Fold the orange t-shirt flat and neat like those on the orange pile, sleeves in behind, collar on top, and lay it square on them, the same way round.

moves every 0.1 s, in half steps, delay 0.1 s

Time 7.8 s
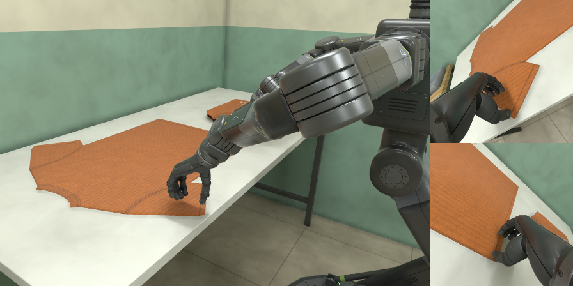C522 R532609555500600500417500556041t515519624i521575626m504576625r488577622l472579610e615531581 L490609433500600500583500445044t515482624i521424626m504424625r488423622l472421610e538523356

hold
hold
R502502501 L502502501
R502506501 L500508500
R502512501 L500512500
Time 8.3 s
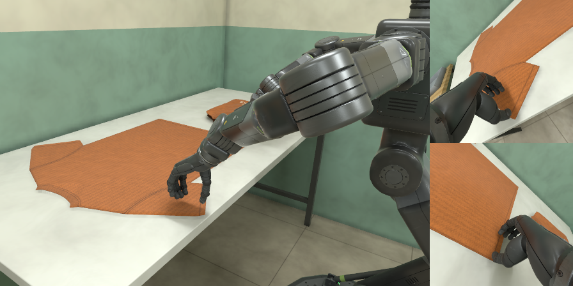C522 R532609555500600500417500556044t515518624i521576626m504576625r488577622l472579610e615531581 L490609434500600500583500445044t515483624i521424626m504424625r488423622l472421610e538523357

R501514503 L500512500
R501514503 L502514501
R502514501 L500514500e488498510
R502516501 L500514500
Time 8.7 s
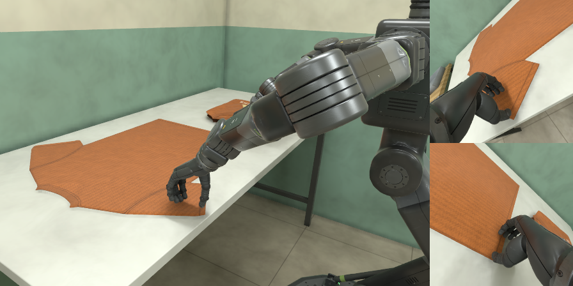C522 R531612556500600500417500556044t515518624i521576626m504576625r488577622l472579610e614533581 L490612434500600500583500444044t515483624i521424626m504424625r488423622l472421610e537524357

R502516501 L499512502
R501512503 L502514501
R502508501 L500508500
R502504501 L502504501
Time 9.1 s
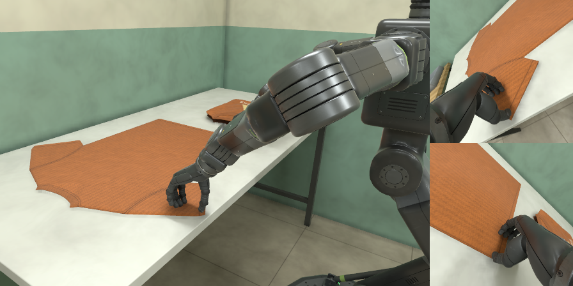C522 R531615556500600500417500556043t515518624i521576625m504576625r488577622l472579610e614535580 L490615434500600500583500444043t515483624i521425625m504424625r488423622l472421610e535524359

L503504499
Li500499500
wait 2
Rt500503500i500498500r500496500l500496500 Lt500497500i500501500m500501500r500505500l500504500
Rt501513498i500493499m500497500r500494500l500493500 Lt501487498i500506499m500503499r500506500l500507500
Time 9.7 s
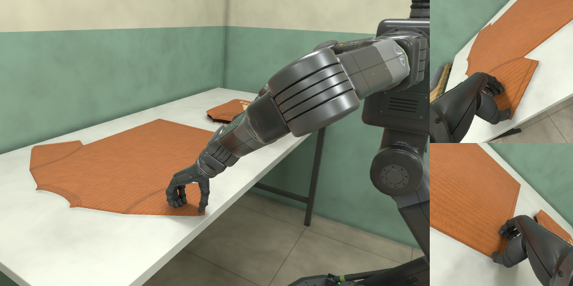C522 R531616556500600500417500556043t515517624i521576625m504576625r488577622l472579610e614535580 L490616434500600501583500444043t515483624i521425625m504424625r488423622l472421610e535524359

Rt502523495i500488498m500494499 Lt501478495i500511498m500505499
Rt502524494i500487497m500493499r500496500l500496500 Lt502477495i500512498m500506499r500504500l500504500
Rt502520494i500488497m500492498r500496500l500496500 Lt502480494i500513498m500507499r500504500l500504500
Rt500507499i500493499m500495500r500495500l500495500 Lt501492498i500507499r500505500l500505500
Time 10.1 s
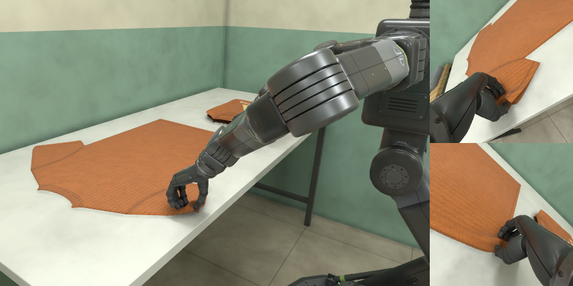C522 R531616556500600500417500556017t517537620i521566624m504571624r488571622l472573610e614535580 L489616434500600500583500444018t516464621i521433624m504429624r488429622l472427610e535524359

R503500499t499497502i500498501r500495500l500494500 Lt499501501i500504500m500504500r500505500l500506500
Rt499492503i500501501r500495500l500495500 Lt499507504i500500501m500502501r500506500l500506500
Rt499493503i500501501 Lt499507503r500504500l500503500
Rt499492503i500503501m500500501r500499500l501500500 L503500499t499508503i500498501m500500501r499500500l501500500
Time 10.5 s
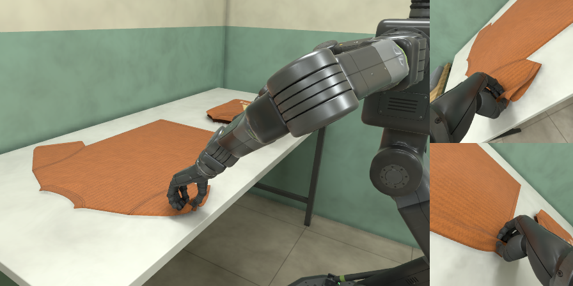C522 R531616556500600500417500556009t516539621i521561623m504566624r488564622l472566610e614535580 L489616434500600500583500444008t516460621i521439624m504435624r488436622l472435610e535524359

Rt499490503i500506502m500502502r500501500l500502500 Lt499509502i500496501m500497501r500498500l500498500
Rt500498501i500502501m500501501r500498500l500498500 Lt499509502m500500501r500497500l500497500
Rt500507499i500498500m500499500 Lt499504501i500498501r500501500l500500499
Rt502519494i500491498m500496499 Lt500498501m500499501r500503500l500503500
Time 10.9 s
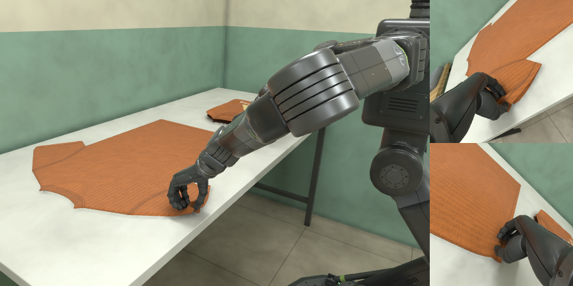C522 R531616556500600500417500556018t515532623i521563625m504566625r488564622l472566610e614535580 L490616434500600500583500444017t515468623i521437624m504434624r488435622l472433610e535524359

Rt503525490i499487496m500493498 Lt502484496i500506499m500502500
Rt502517493r500498500l500498500 Lt503472489i500512496m500506498l500503500
R502500501t502514494m500495499r500498500 Lt504470486i499516494m500508497r500502500l500503500
Rt502515493i500489496r500497500l500497500 Lt502480490m500507498r500503500
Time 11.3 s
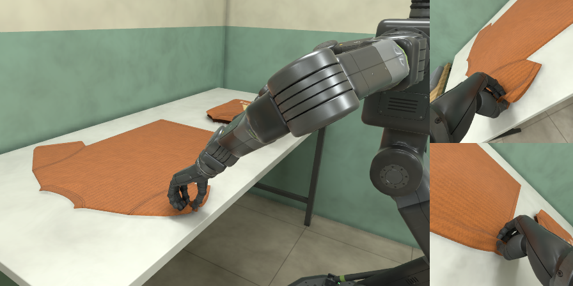C522 R531616556500600500417500556001t516544620i520559624m504561623r488561622l472563610e614535580 L489616434500600500583500444003t516456621i521441624m504437624r488438622l472436609e535524359

Rt502517492i500487496m500495499 Li499514495l500502500
Rt503522489i500485495m500494498r500498500 Lt503481490i500515495m500505499r500502500l500502500
Rt503523488i499484494m500494498l501499500 Lt503480489i500516494r500502500l500502500
Rt503524487i499483493m500493497r500498500l500498500 L502500501i500517494m500505498r500502500l500502500
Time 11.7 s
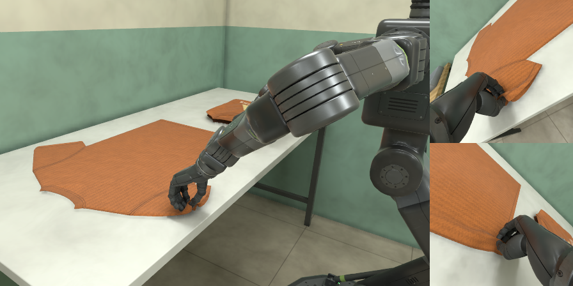C522 R531616556500600500417500556000t516545621i520559625m504560624r488558622l472560610e614535580 L490616434500600500583500444000t516453619i521440624m504442623r488442622l472440609e535524359

Ri499482493 L502500501t503479489i499518494m500505498r500502500l500502500
Rr500498500 Lr500502500
Rt503524487l500499500 Lm500506498l500502500
Rm501493498 Lt503478488i499519493r500502500
Rt503525487i499481493 Li499519492m501506498
Rr500499500l501499500 Lr500502500l501501500
Ri500480492m500492497 Lt503477487i499520492m501506497
Rt504526486r500498500l500498500 Li499520492l500501500
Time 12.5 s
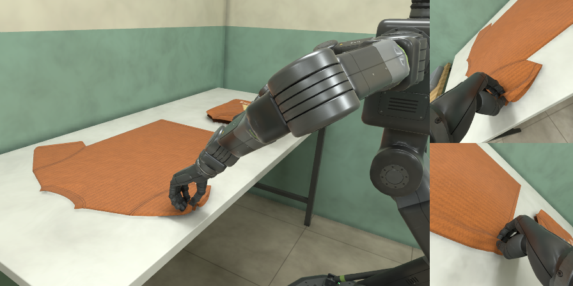C522 R531616555500600500417500556000t515545621i519559625m504559624r488556622l472558610e614535580 L490616434500600500583500444000t516452620i521440625m504443624r488445622l472443609e535524359

hold
R502502501i498480492 Lt503478488m500507497l500501500
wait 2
Rt503527485m501492496
R502500501 L503498499
R505494498i498479491 L505494498
